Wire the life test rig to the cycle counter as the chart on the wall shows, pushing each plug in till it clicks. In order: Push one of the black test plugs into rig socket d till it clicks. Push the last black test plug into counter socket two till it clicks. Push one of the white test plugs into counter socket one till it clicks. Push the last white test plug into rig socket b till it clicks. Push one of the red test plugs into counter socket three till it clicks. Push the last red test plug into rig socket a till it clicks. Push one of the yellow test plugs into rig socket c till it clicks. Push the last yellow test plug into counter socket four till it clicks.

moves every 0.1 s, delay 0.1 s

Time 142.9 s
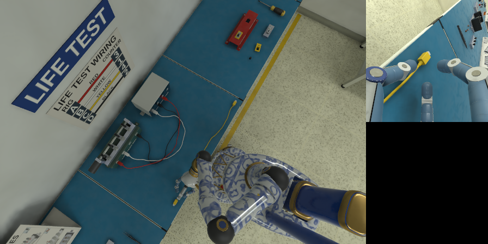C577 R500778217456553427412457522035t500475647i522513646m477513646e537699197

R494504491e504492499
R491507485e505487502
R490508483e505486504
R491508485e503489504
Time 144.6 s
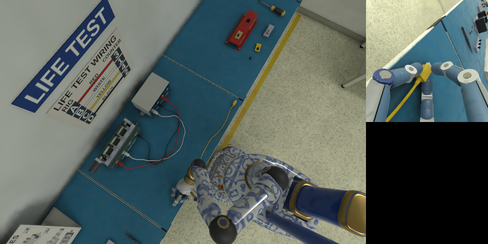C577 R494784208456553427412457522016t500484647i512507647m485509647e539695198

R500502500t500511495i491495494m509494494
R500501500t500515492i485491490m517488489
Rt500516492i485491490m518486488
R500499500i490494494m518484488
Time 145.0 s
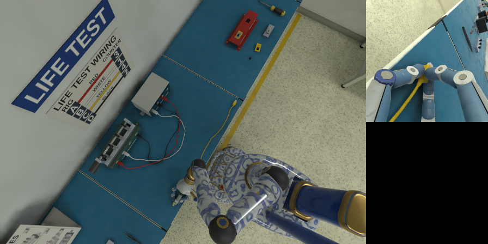C577 R494785208456553427412457522007t500487646i504502642m487511646e538696198

R500499500t500512494i494497496m515486490
Rt500510495i497499498m512487492
R500498500
R499490501500502500500m511486492
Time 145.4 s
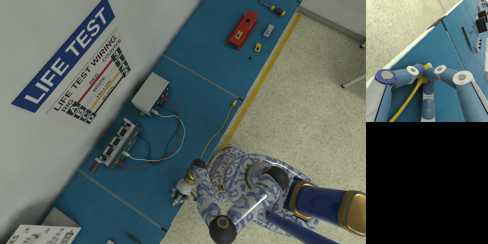C577 R494785208456553427412457522006t500487646i504502641m487510646e538695198

R497482504500505500500
R492479513500512500500
R485480524500518500500e511482501
R478485534500524501500i496499498m512485491
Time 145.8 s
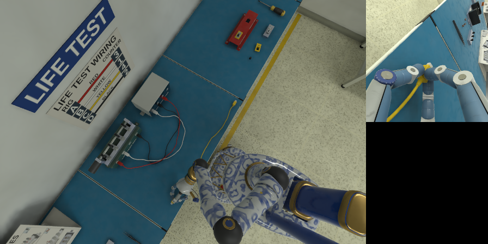C577 R492778212448553433416457533006t500487646i504502641m487510646e542689199

R474492539501527501500t500512494i495498498m513484491
R471496543501528501500t500514493i493498496m514483489
R471497543500528502500t500515491i492497495m517482487e500498500
R471497543500529502500e501501497
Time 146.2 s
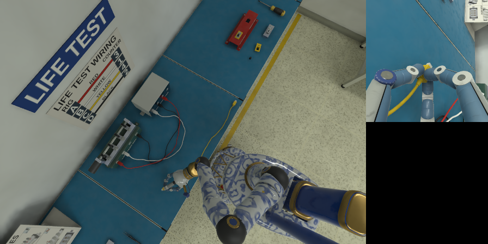C577 R480774228427552457433456561006t500487646i502502641m486509646e543685201

R471497543501530501500m517482487
R470497543501530501500
R470497542501529501500
R470497542501529501500
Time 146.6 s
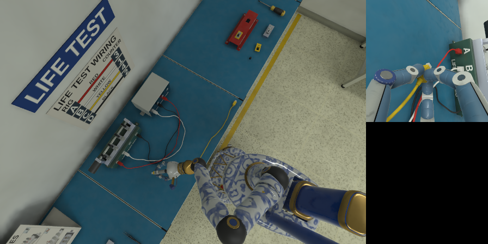C577 R467773247414551489464456582006t500487646i502502641m486509646e544685200

R470496543501530501500
R470497543501530501500t500516492i494497497m516481487e495523485
R469499541501529501500e491539478
R465508535501526502500e486550481
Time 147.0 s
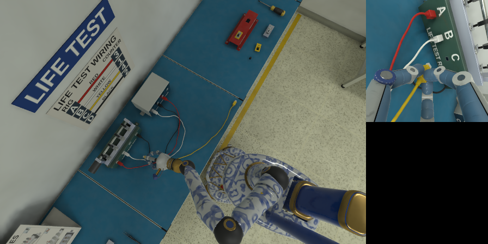C577 R454772266417550524499456590006t500487646i502502641m486509646e542690198

R463515529501522502500e483550492
R469513521501514501500e485535503
R478505514e489521507
R488500507t499517491i496498497e494511504
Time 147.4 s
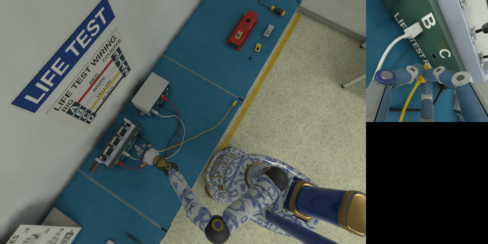C577 R440775277425549545523455587005t500487646i502502641m486508646e536706196

hold
hold
hold
hold
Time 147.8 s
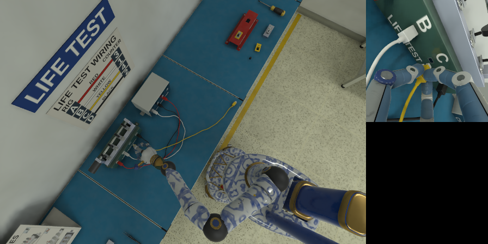C577 R438775278425548545523455586006t500487646i502502641m486508646e534709197

hold
Rt499516491i497498498m516481487
R500501499
hold
R500500500
hold
Rt499516491i498499499m516481486
hold
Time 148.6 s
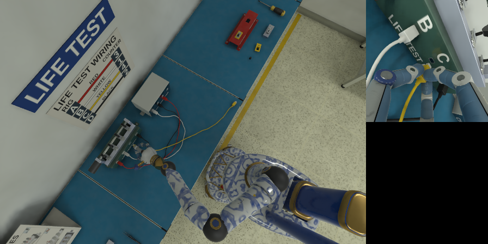C577 R438776278425548545523455586006t500487646i502502641m486508646e534709196

R498500501501500501500
R496501503502499502500
R495501503502498502500e498519496
R496500503e499516496
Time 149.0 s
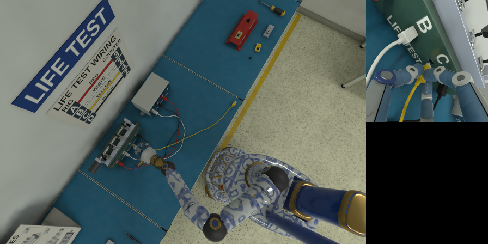C577 R437776278424547545523454586006t500487646i502502641m486508646e534712196

R496500503
R496499503t499516491i499499500
R496500503t499517491e498507501
R496500503t499517491
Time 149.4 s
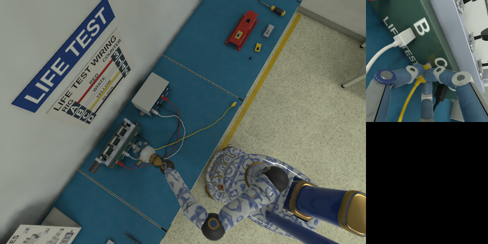C577 R436776280423545545522453586006t500486646i502502641m486508646e533715196

Rt499517491
Rt499517491i499499499
Rt499517491m516482487
Rt499517491
Rt498517490
R496501503t498517491i500499500
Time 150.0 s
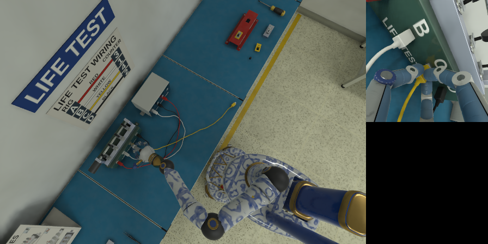C577 R435776280423546545522453586006t500486646i502502641m486508646e533717196

R495501505t498517491e497508503
R494501506t498517491e497509503
R493501506t498517491e497509503
R493501506t498517491e497509503
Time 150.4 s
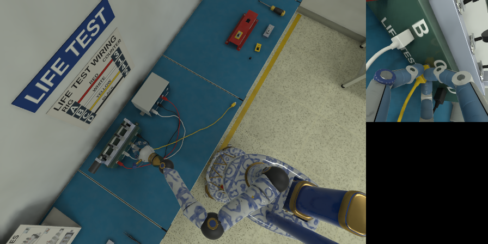C577 R434776280423546545522454586006t500486646i503501641m486507645e532719196

R495501505t498517491
Rt500516492i491495493m520489489
hold
hold
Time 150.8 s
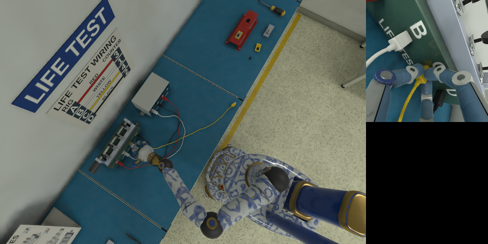C577 R433776281423546544522454586006t500487646i503501641m486508645e532720196

Rt500511495i494497496m513492493
R497502504t500502499i499499499m503498499
R498502504t500499500i501500500m499500500
R499502503t500499500i502501501m499500500
R501502502t500499500i503502501m498500500
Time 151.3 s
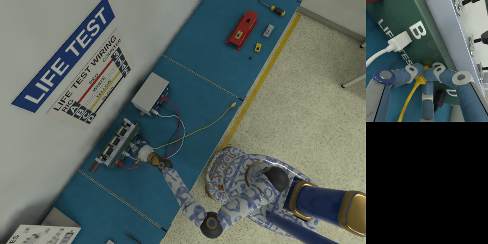C577 R433776281423545545522454586007t500485647i503501641m486509646e532720196

R502501501t500498500m497501500
R503501500t500493499i511507502m493503500
R504499499t500489499i515509503m492504500
R510492494t500490500i514508504m495503501
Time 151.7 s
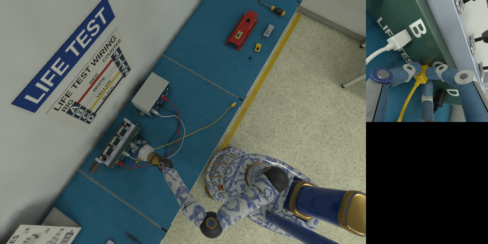C577 R434776281423545545522454586016t500481647i507504642m482511646e532721196

R515484488t500496500i509505503m498501501
R517478475501500501500t500501501e520488474
R514476462501501502500t500502500e528490466
R510478450501501502500e533494463
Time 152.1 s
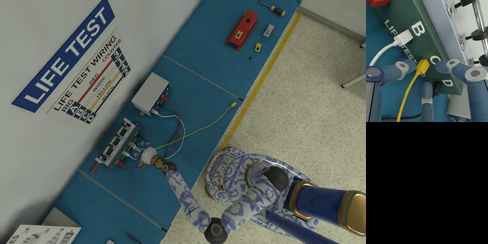C577 R439771276423545545523453586036t500473646i521512646m477513647e537717189

R505481446500501503500e533491468
R502484452500501503500i501501500e528490476
R501488463501502502500
R501493478
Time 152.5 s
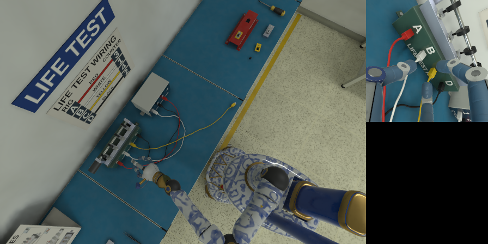C577 R442763255421542546525454585035t500474646i522512646m477513647e550714176

R500498492500500501500
hold
R500500500
R503500501500501500500
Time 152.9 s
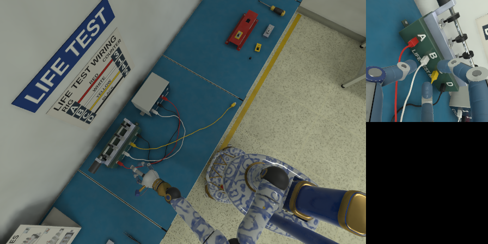C577 R443761250421541546527454585036t500474646i522513646m477513647e554712174

R514501509500506500500
R527502518499512500500
R541503527498517500500
R551503533498521499500
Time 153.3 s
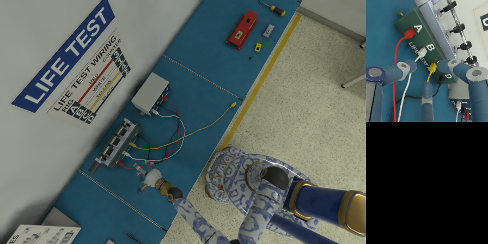C577 R448761254425541552533455583036t500474646i522513646m477513647e555711173

R555504536499524499500
R557504536499525499500
R557505537498525499500e499472513
R556504537498525500500e495472517
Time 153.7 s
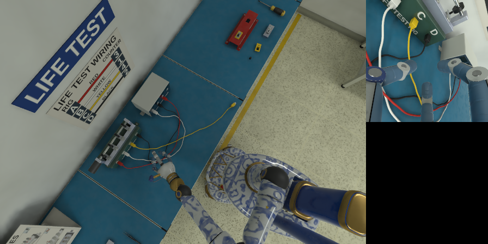C577 R470763269445543572557457570036t500474646i522513646m478513647e559703174

R556504538498525500500e492475519
R556504538498525499500e488475524
R556505538498525499500e485476528
R556505539498525499500e483481529
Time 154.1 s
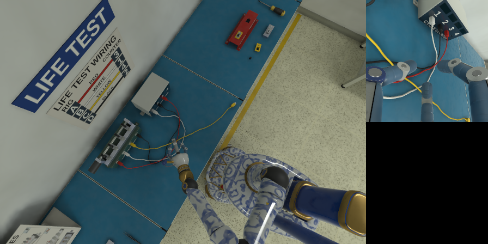C577 R494765285472545585578459548036t500474646i522513646m477513647e556693180

R556504538498525499500e481481533
R556504538498525499500e480482538
R555504539498524499500e479487539
R555505538498524500500e479488544
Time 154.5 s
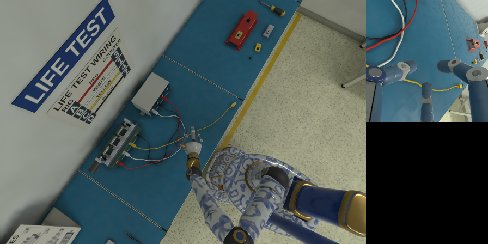C577 R518768301502548588589459520036t500474646i522513646m478513647e548686193

R556505538498525500500
R556505539497525500500
R555504539497524500500
R555505539498523500500e486495561
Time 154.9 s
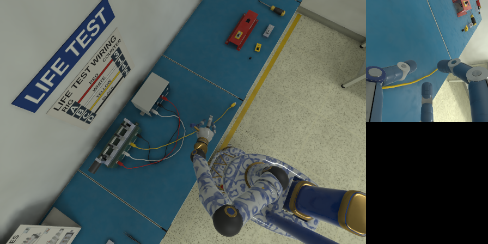C577 R542770318532550580591459489036t500474646i522513646m477513647e539682212

R552508537498523499500
R544511532498522500500e493500565
R531514523498518500500e496504555
R519515515498514500500e498506542
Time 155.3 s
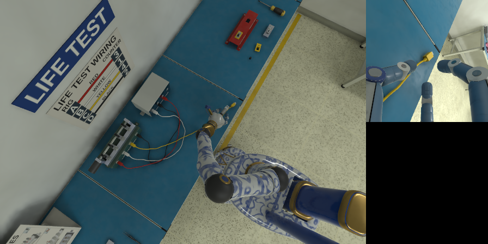C577 R563773333556552564582458462036t500474646i522513646m477513647e534682238

R508510507499507500500e499505522
hold
hold
hold
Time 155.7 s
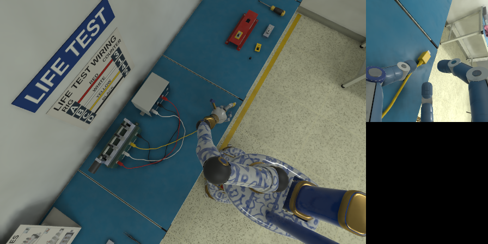C577 R568778337564553556577457452036t500474646i522513646m477513647e533684249

hold
hold
R500499500
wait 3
R504502504
R509504508
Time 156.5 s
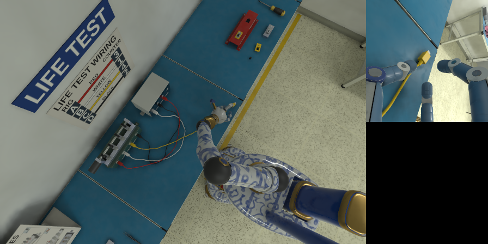C577 R568777337564553556577457452036t500474646i522513646m477513647e533683249

R514507512500499500500
R516508513500498500500
R514509512
R511509509
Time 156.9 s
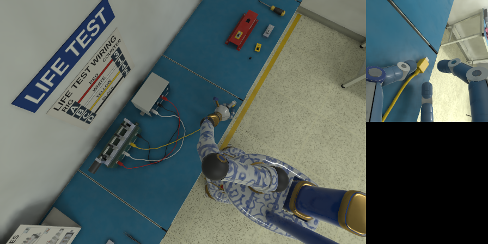C577 R574780342563553557578457454036t500474646i522513646m477513647e532686252

R508508506
R505506504
R503503502
R501501501
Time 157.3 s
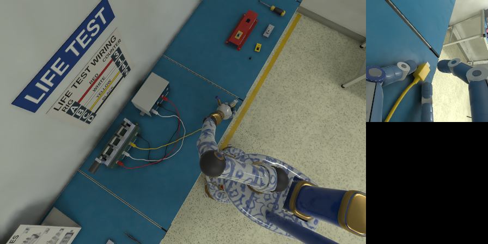C577 R577783344563553557578457454036t500474646i522513646m477513647e530690255

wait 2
R500501500t500505500i496498500m505497500
Rt500510500i491495500m510494500
R500502500t500511500i490494500m511494500
R500502500t500505500i495497500m502499499
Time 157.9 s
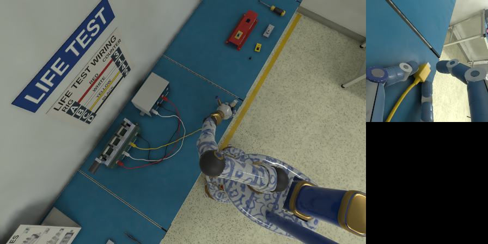C577 R577784344563553557578457454027t500479646i519511646m482511647e530691255

Rt500504498i494497497m507496496
R500501500t500509495i489493493m513491492
Rt500514492i483490489m519487488
Ri487492492
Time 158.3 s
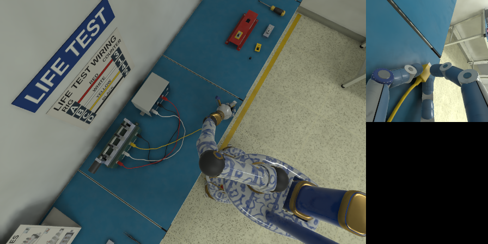C577 R577784344563553557578457454012t500485646i509506644m488509646e530691255

Rt500514493i493496496m514485490
R500499500t500512495i496498498m511486492
Rt500509496i499500500m508487494
R500497500
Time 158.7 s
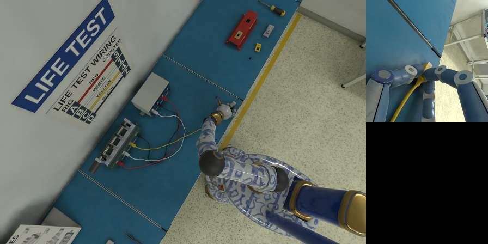C577 R577784344563553557578457454006t500486645i504502640m490510645e530691255

R499490500500497500500t500510495
R496482501500493500500m509486493
R486479501501486500500i498499499m509485493e501490472
R474480502501480500500e496499460
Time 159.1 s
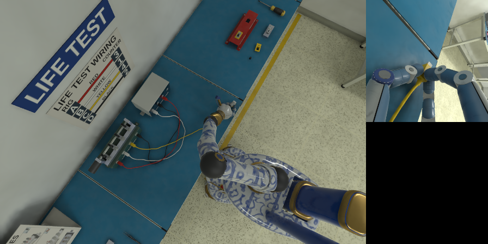C577 R576781345560553560580457458006t500485646i503502641m489510646e531688253

R464487503501475500500t500512494i496498497m511484491
R458493504502472500500t500513493i496498497m512483490
R457497504502472500500t500515492i495497496m514482488
R457498504501472500500m514482488e481582442
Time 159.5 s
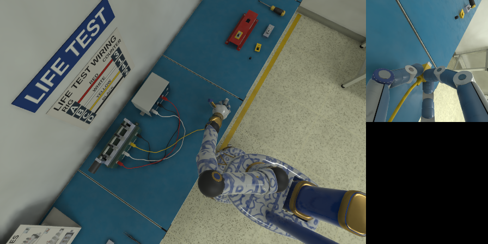C577 R562775346537552577590458486005t500485646i502501640m489509646e527693235

R456498504501471499500i496498498e489591455
R455497505501470500500
R454497506502469500500m514481488
R454497506502469501500
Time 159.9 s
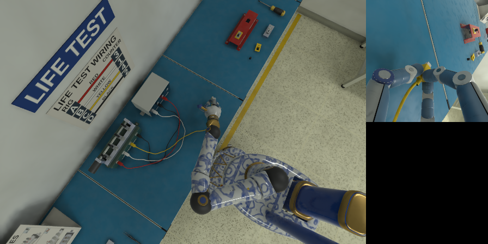C577 R542774347504551586588457521005t500485646i501501639m488508646e523725216

R455498506502470501500
R456498507501470501500i498499499m514481488
R456498507501470500500
R456498507501470500500e495506533
